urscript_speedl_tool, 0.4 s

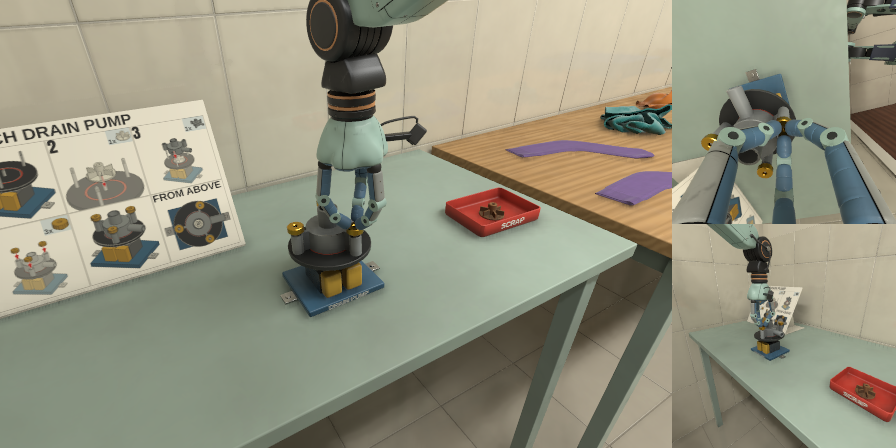R 14 273 478, 0 100 0, -30 0 -95, 8, tips 0 -12 146, 10 4 146, -11 7 146. Camera 422, -2 51 86, 100 5 0

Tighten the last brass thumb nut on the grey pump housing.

speedl(in_tool([-0.001, -0.001, 0.000, 0.01, 0.01, 2.25]), a=5)
rq_move(255)
set_thumb([0.000, 0.010, -0.005])
set_index([-0.010, -0.004, -0.005])
set_middle([0.008, -0.007, -0.005])
